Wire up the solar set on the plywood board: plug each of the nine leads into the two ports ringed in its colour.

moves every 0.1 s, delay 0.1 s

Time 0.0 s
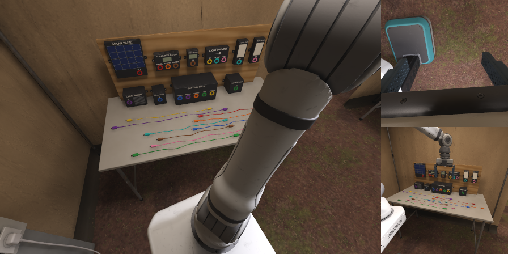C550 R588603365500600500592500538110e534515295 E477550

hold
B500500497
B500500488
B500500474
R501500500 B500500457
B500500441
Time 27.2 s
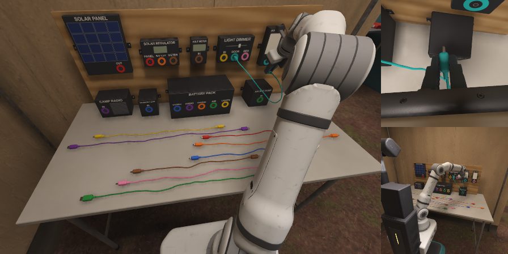C544 R594581431503586552597484521013e554530317 E492544

R508498506
hold
hold
hold
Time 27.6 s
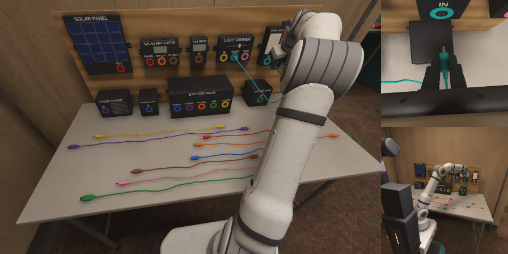C544 R598580434508585552598483513013e555531319 E492544

hold
hold
R499500511
R498500521
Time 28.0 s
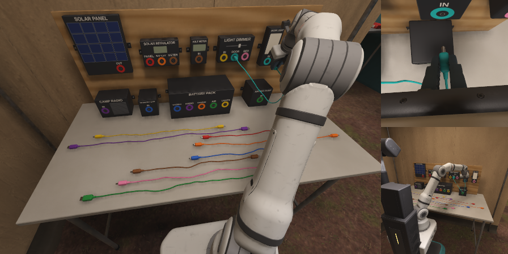C544 R598580434508585552598483513013e555531320 E492544

R498501527
R498500523
R497499519
R497500517
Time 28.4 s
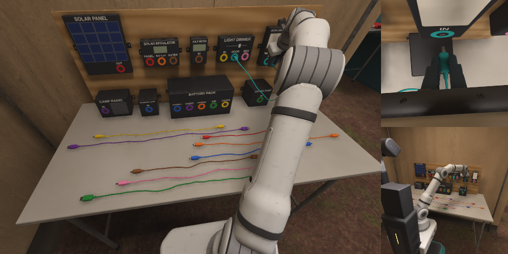C544 R597580443508585552598483513013e557538328 E492544

R498500514
R498500512500500500500
R498500514
R497500516
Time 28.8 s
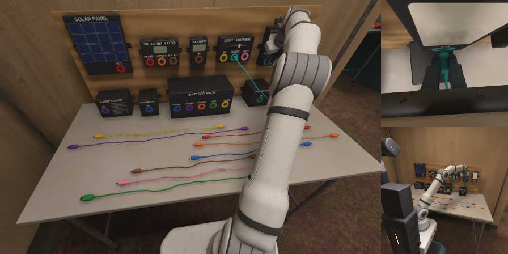C544 R596580448508586551598483513013e557543334 E492544

R498500513
hold
R498500513
hold
hold
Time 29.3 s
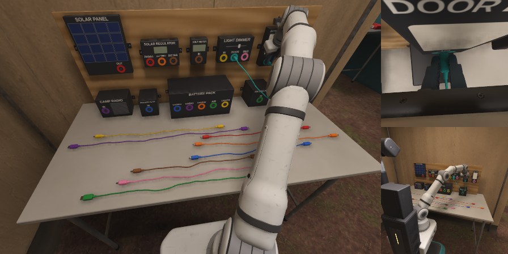C544 R596580449508587549598484513013e558544336 E492544

R499500506
R499501500
R500501498
hold
hold
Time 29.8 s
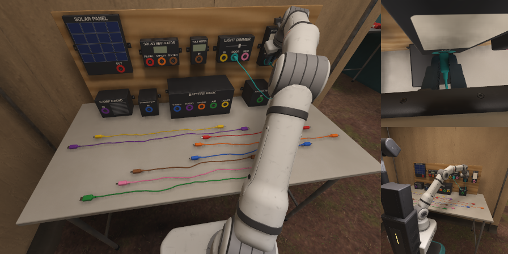C544 R596580448508585552598483513013e557541332 E492544

R500500498499500500515
hold
hold
R500500499500500500500
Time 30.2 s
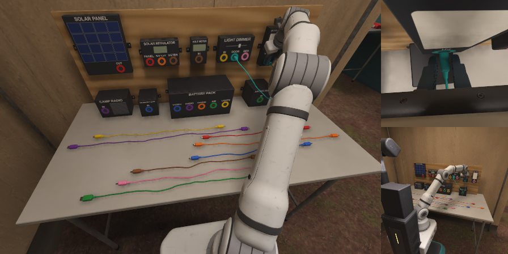C544 R596580448508585552598483513028e557541332 E492544

hold
R499494493
R498485482500499500505
R491480467500494501500
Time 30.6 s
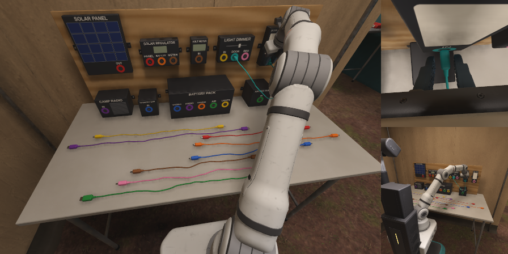C544 R596578445508585552598483514033e556538329 E492544

R480483456500487502500
R467490449499480502500
R458495444499474503500
R453501441498471503500
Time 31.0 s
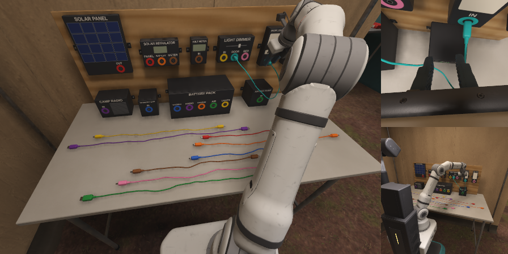C544 R584573426493585552592485537033e550526311 E492544

R451506441498469504500
R448514444497468503500
R448523449497467503500
R447532453496468503500
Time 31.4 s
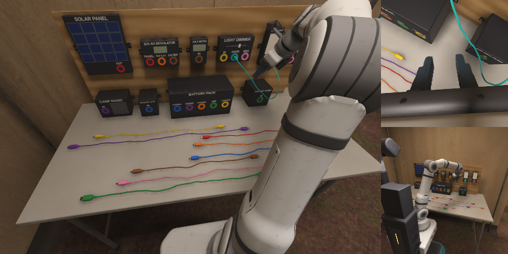C544 R564578403470586541568489573033e544519295 E492544

R448538458496468503500
R449543462496469502500
R451547465496469502500
R453550468496470501500
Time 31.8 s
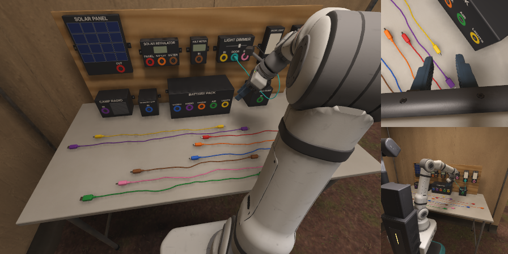C544 R543595388454586520531495595033e540518292 E492544

R455551471496471501500
R459548475497475500500
R465542480497479500500
R477528486498486500500
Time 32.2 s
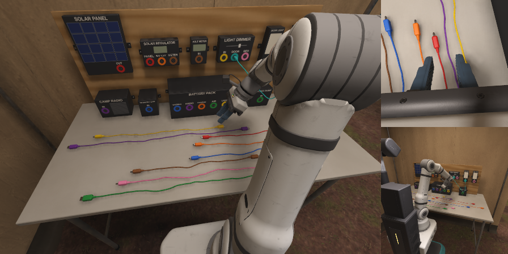C544 R527614377450587499496499600033e538519298 E492544

R490513494499493500500
hold
hold
hold
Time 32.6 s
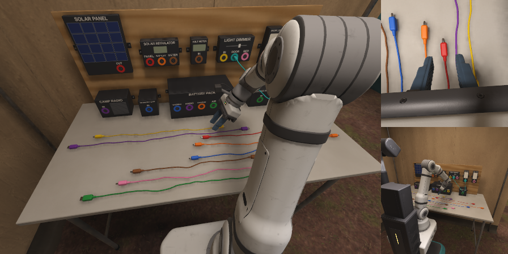C544 R524618376451587495490500599033e538520300 E492544

R494511498500500500492
R487523496500499500500
R484530495
R486527496500499500500
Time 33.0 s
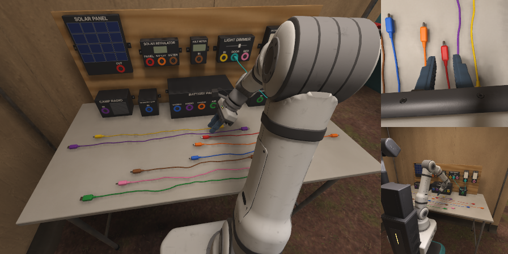C544 R520625375451587494489500599025e537521303 E492544

R491521497
R494517498
R497514500
R497513500
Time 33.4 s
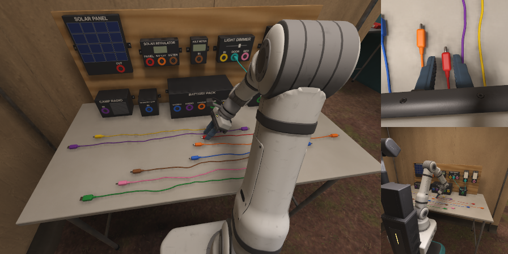C544 R517633374451587494488500599025e537522307 E492544

hold
R500503499
R500502499500500500475
hold
hold
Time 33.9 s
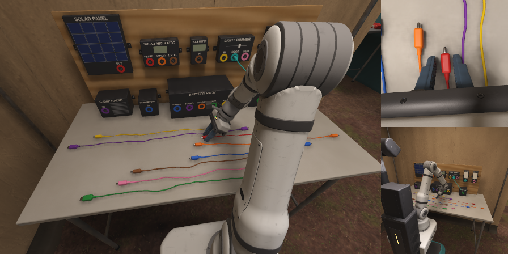C544 R517635374450587495489500599025e537523308 E492544

hold
hold
hold
hold
hold
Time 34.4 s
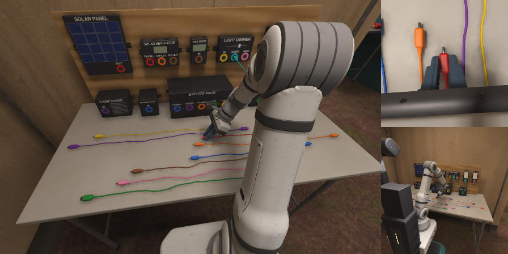C544 R517635374450587495489500599013e537523308 E492544

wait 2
R498488501
R495474502499501500500
R485463506499507500500
R472462511499513500500
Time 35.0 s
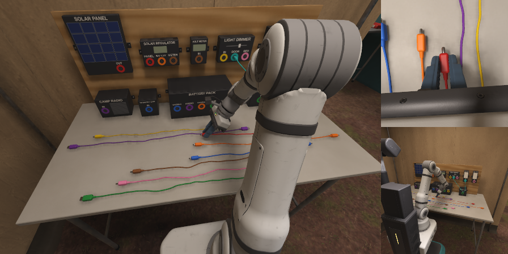C544 R514626375450587495492501600013e535521303 E492544

R458463517498519500500
R449464520497524500500
R444465522497526501500
R443466523498527501500
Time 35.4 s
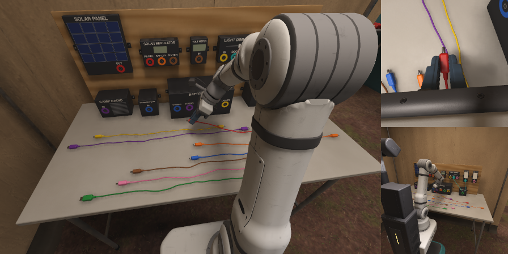C544 R495612383451587508523504597013e530518296 E492544

R443468523498527501500
R443469523498528502500
R443471523498527502500
R444473522498527502500
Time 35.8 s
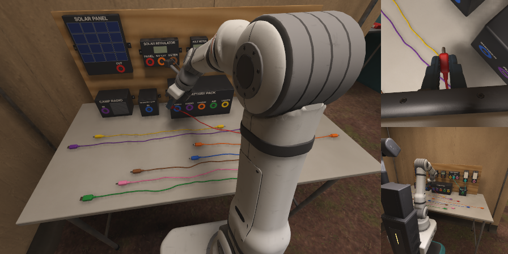C544 R472599392455587523557508582013e524518294 E492544

R445475522498526503500
R447476521498526503500
R448477522498526503500
R447478522499526503500
